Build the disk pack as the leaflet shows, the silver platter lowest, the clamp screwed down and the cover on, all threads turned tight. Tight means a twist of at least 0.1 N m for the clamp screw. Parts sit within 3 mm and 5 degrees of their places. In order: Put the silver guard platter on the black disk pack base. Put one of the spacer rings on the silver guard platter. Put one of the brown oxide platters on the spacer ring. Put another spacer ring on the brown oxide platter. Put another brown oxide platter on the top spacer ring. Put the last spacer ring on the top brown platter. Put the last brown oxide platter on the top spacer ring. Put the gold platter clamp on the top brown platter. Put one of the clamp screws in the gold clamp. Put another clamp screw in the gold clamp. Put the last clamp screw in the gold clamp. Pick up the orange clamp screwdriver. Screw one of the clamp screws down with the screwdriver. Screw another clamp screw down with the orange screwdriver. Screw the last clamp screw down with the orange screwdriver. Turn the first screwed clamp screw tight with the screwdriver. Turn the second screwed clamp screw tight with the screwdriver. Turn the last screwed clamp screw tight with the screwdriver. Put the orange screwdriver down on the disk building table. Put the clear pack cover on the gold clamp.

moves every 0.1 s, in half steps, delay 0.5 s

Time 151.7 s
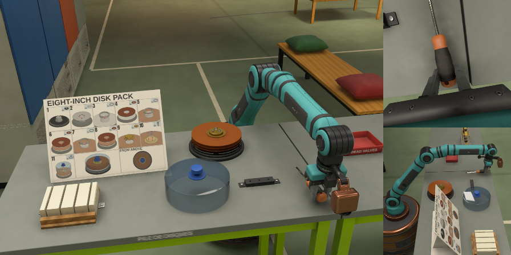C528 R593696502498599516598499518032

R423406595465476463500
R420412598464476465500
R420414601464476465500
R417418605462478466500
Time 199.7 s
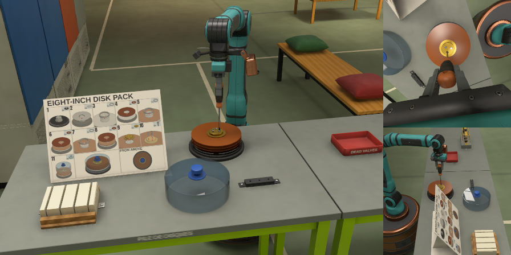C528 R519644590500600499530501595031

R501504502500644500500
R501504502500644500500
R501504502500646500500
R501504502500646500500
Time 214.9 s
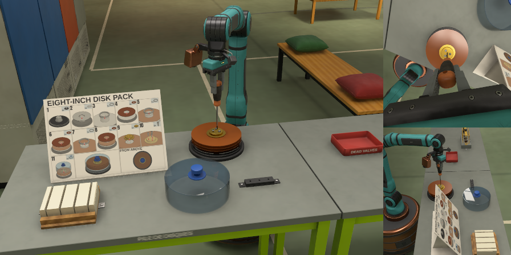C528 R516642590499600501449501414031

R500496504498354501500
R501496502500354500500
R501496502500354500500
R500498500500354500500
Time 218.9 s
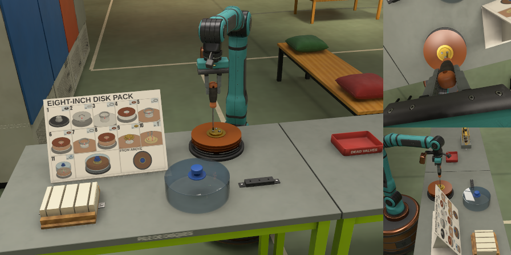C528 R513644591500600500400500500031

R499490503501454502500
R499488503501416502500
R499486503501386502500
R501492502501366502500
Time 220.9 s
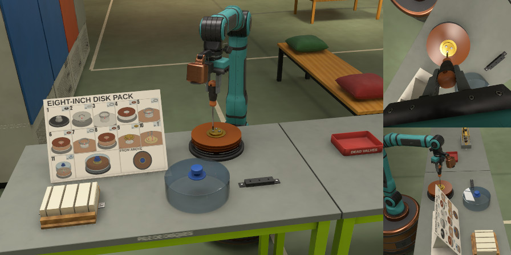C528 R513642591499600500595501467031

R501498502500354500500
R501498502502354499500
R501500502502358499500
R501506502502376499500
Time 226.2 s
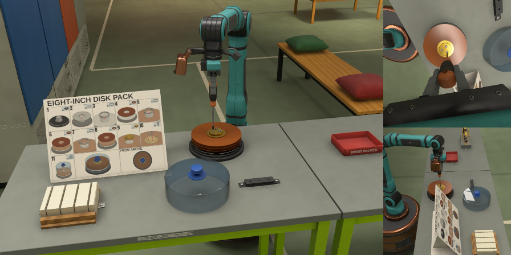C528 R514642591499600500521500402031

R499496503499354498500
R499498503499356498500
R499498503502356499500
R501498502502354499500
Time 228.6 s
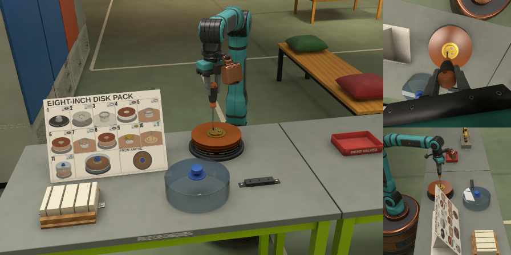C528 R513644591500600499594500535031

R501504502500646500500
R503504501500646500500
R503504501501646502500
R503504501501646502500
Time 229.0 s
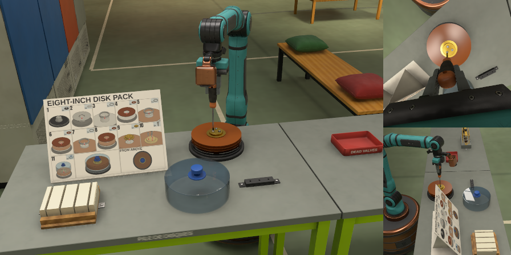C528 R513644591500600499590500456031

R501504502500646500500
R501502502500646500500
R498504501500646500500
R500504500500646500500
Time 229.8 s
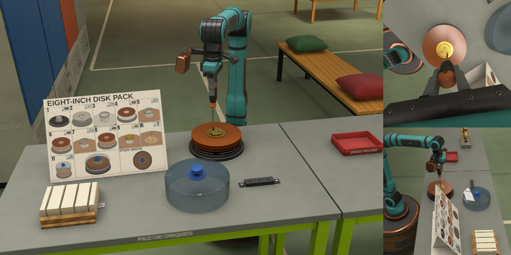C528 R514644591499600501452500412031

R500502500501570502500
R501502502501538502500
hold
R499502503
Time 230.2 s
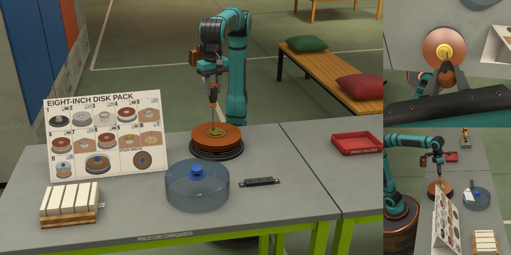C528 R513644591500600501402500480031

hold
hold
R499496503500480500500
R499490503500454500500
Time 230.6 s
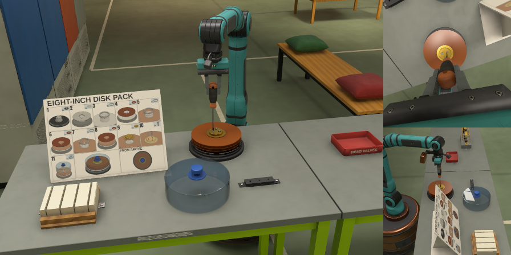C528 R514644591500600501400500502031

R499488503500416500500
R501486502499386503500
R502492503499366503500
R501494502500358500500
R502496503500356500500
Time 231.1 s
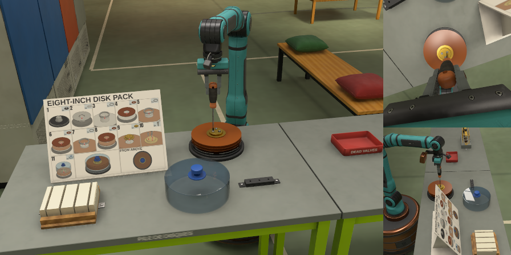C528 R513644591500600501400500494031

R501496502500354500500
R502498503500354500500
R500498504500354500500
R499498503500354500500
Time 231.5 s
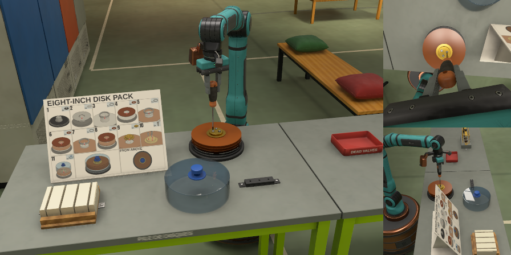C528 R513643591499600501427500432031

R499498503498354501500
R501496502498354501500
R501496502500354500500
R499496503500354500500
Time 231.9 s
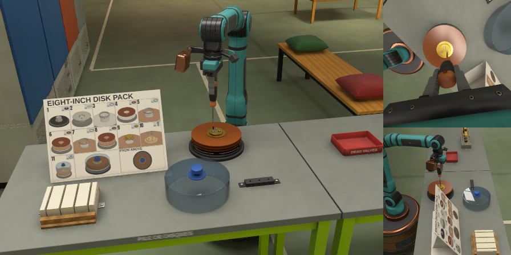C528 R514643591499600501490501401031

R499498503500354500500
R499498503499354498500
R501498502499354498500
R501496502502356499500
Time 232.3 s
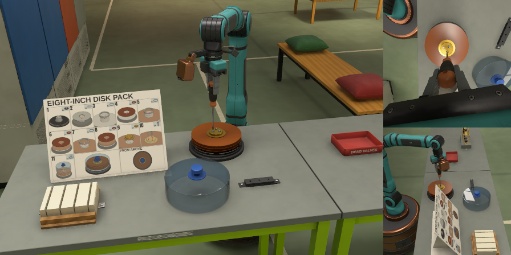C528 R513643591498600500574501432031

R501498502502356499500
R501496502502354499500
R501498502502354499500
R499496503500354500500
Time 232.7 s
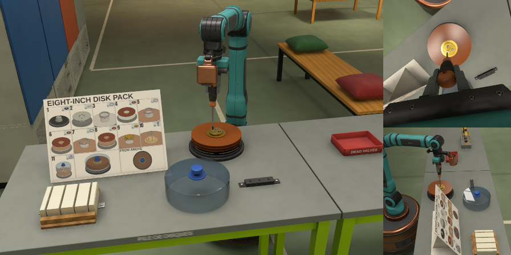C528 R513643591499600499600501508031

R499498503500358500500
R501506502500374500500
R501512502500404500500
R501512502500464500500
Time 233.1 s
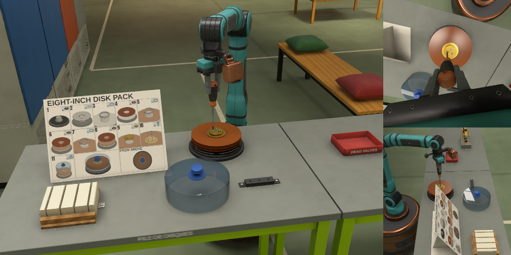C528 R513643591500600499570500572031

R501506502502526499500
R501502502502582499500
R501502502502618499500
R500504504500636500500
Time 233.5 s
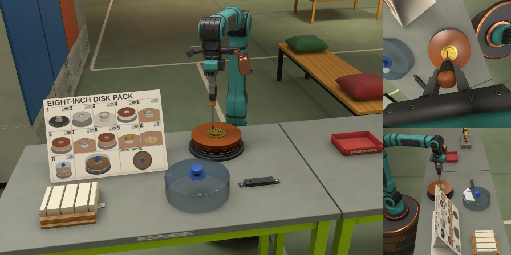C528 R513643591501600499500501600031

R500504504500644500500
R502504503500644500500
R501502502500646500500
R501502502500646500500
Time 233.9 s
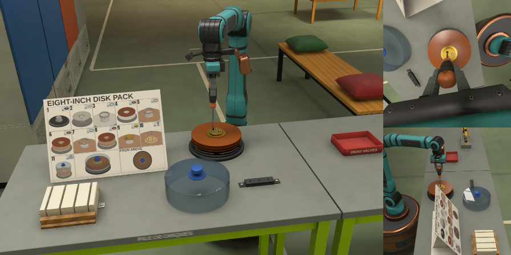C528 R513644591501600500512500599031

R502502503500646500500
R502502503500646500500
R502504503500646500500
R501504502500646500500
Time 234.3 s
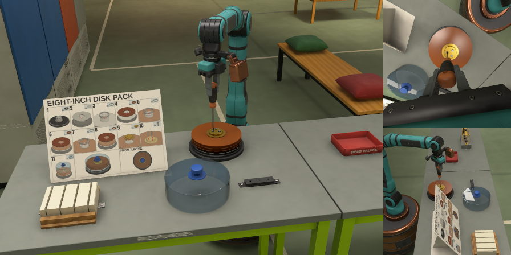C528 R513644591500600499579500561031

R503504501500646500500
R503504501500646500500
R503504501501646502500
R501502502500644500500
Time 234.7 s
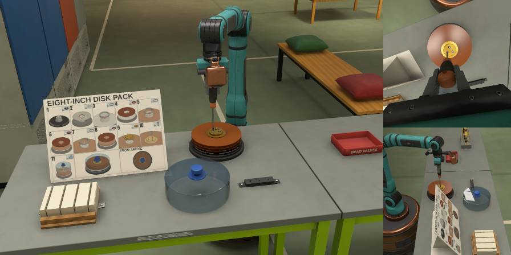C528 R513644591500600499599500485031

R501502502500644500500
R501502502500646500500
R501504502500646500500
R500504500500646500500
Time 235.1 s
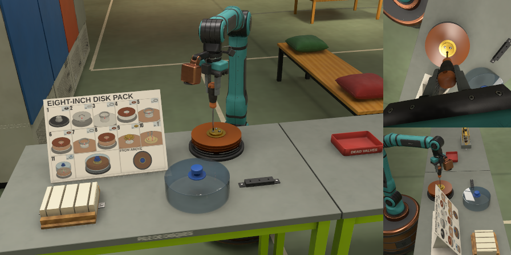C528 R513644591499600500557500418031

R500504500500646500500
R500502500500646500500
R498502501500644500500
R498502501500628500500
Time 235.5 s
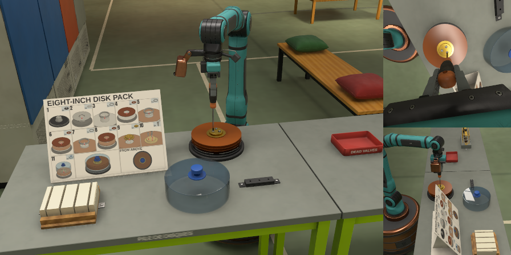C528 R513644591499600500480500402031

R498502501500608500500
R499502503501570502500
R501502502501538502500
hold
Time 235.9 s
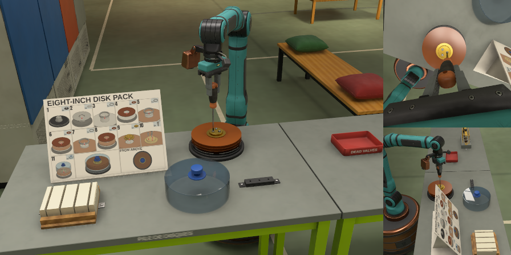C528 R514644591500600501411500455031

hold
hold
R499502503
R499498503500490500500
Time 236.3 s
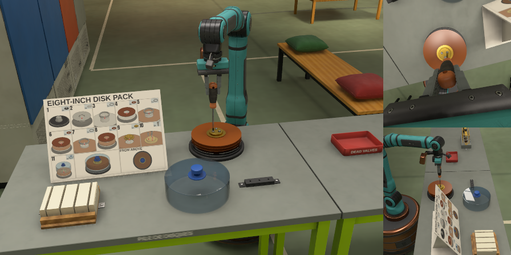C528 R513644591500600501400500500031

R499492503500470500500
R499488503500436500500
R499486503501402502500
R501488502501374502500
R501494502500360500500
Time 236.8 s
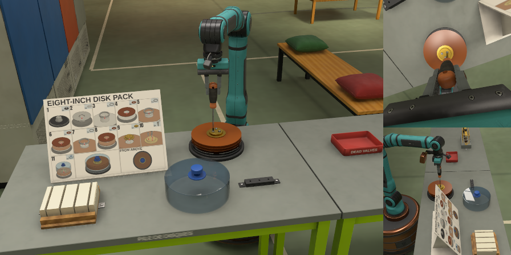C528 R514644591500600501400500503031

R501498502500356500500
R500498504500354500500
R502498503498354501500
R502496503498354501500
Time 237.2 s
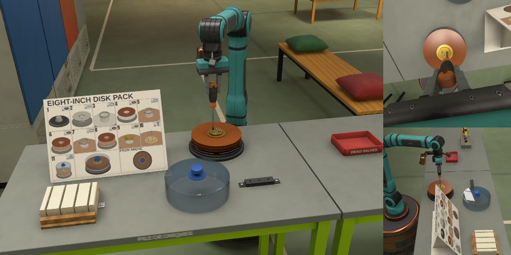C528 R513643591500600501406500466031

R501496502498354501500
R499496503500354500500
R499498503500354500500
R499498503500354500500
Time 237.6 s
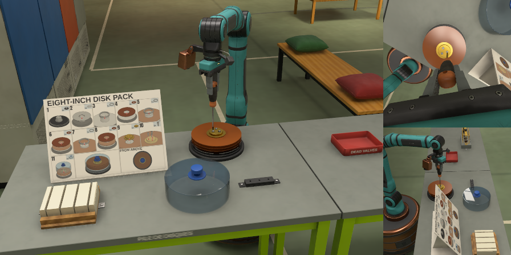C528 R513643591499600501460501408031

R499498503499354498500
R501496502499354498500
R501496502500356500500
R501496502500356500500
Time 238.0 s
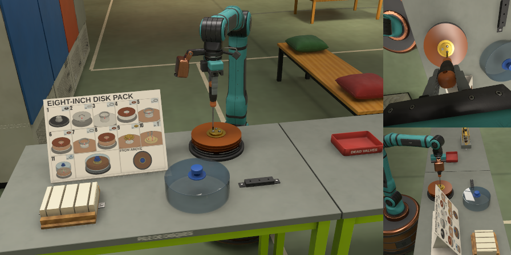C528 R513643591499600500540501409031

R502498503500354500500
R499498503502354499500
R499498503502354499500
R499498503502354499500
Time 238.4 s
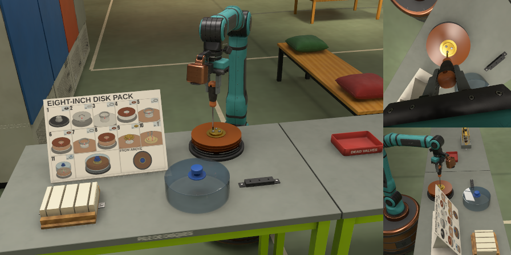C528 R513643591499600499595501468031

R501498502502354499500
R501496502500354500500
R501500502500366500500
R501510502500384500500
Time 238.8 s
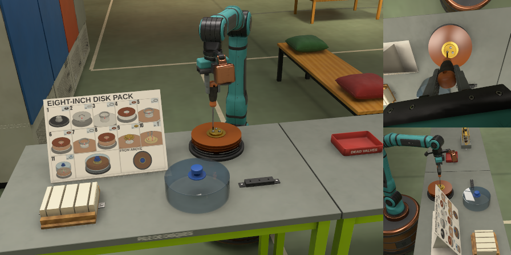C528 R513643591499600499588501547031

R501514502502432499500
R501510502502494499500
R501504502502556499500
R501502502500602500500
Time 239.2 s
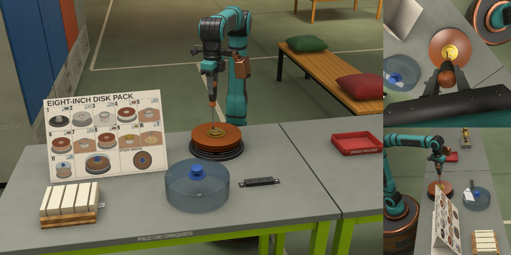C528 R513643591500600500525500597031

R501502502500628500500
R500502504500642500500
R500502504500646500500
R502502503500646500500
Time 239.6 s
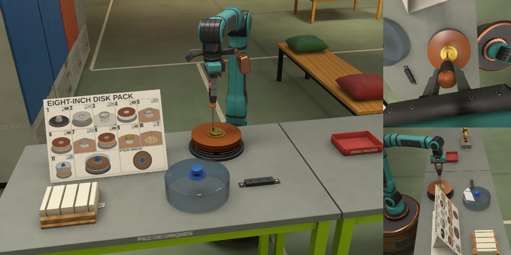C528 R513644591501600500492501600031

R502502503500646500500
R501502502500646500500
R501504502500646500500
R501502502500646500500
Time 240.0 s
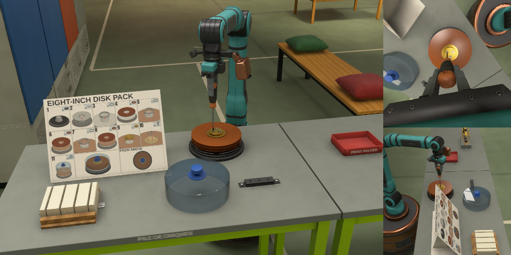C528 R513644591500600499565500576031

R501502502500644500500
R502502503498644501500
R502502503499646503500
R503502501499646503500
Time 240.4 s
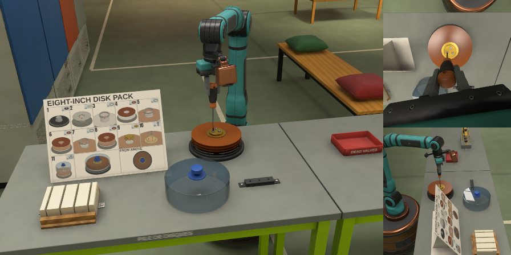C528 R513644591500600499599500515031

R502502499501646502500
R500502500500646500500
R501504502500646500500
R499504503498646501500
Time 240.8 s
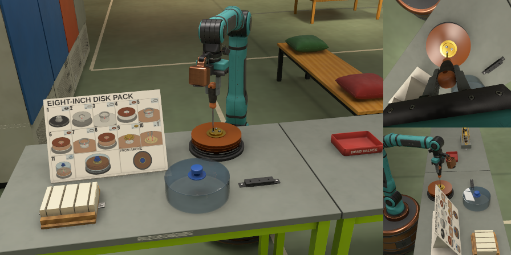C528 R513644591500600499579500439031

R501502502500646500500
R500502500500646500500
R500502500500646500500
R498502501500646500500
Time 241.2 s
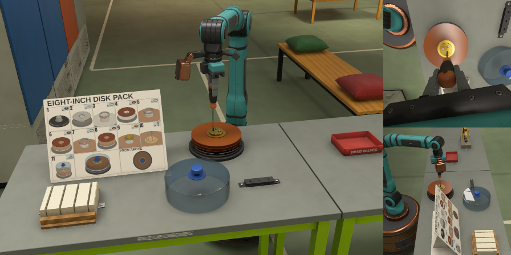C528 R513644591499600500500500400031

R498502501500636500500
R498502501500620500500
R499502503500588500500
R501502502501552502500
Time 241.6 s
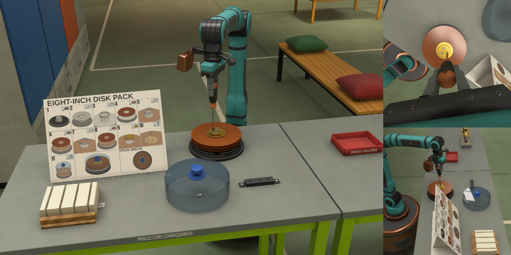C528 R514644591500600500435500424031

hold
hold
hold
R499502503500502500500
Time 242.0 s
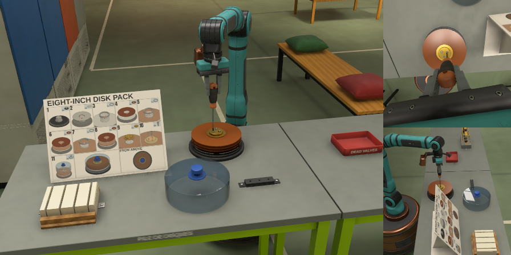C528 R513644591500600501401500487031

hold
hold
R499496503501480502500
R499490503501456502500
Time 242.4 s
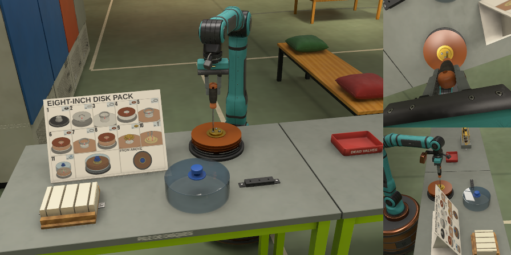C528 R514645590500600501400500502031

R499488503501418502500
R499486503501388502500
R501490502500368500500
R501494502500360500500
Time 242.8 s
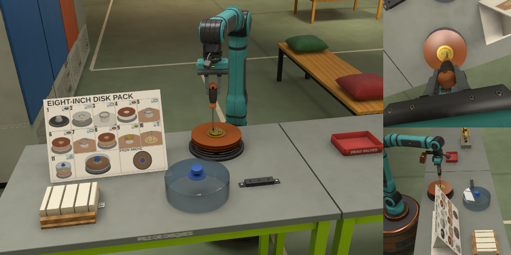C528 R513644591500600501400500498031

R502498503500358500500
R502498503500358500500
R502498503500358500500
R501496502500358500500
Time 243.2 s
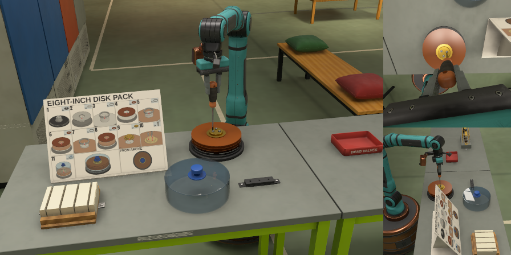C528 R513643591500600501420500441031

R499498503498358501500
R499496503498358501500
R499498503500358500500
R501496502500358500500
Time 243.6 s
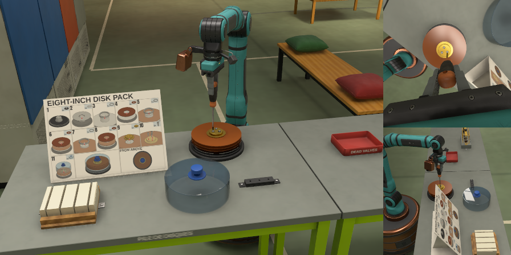C528 R513643591499600501487501401031

R501498502500358500500
R501496502499358498500
R500500504499364498500
R499508503502382499500
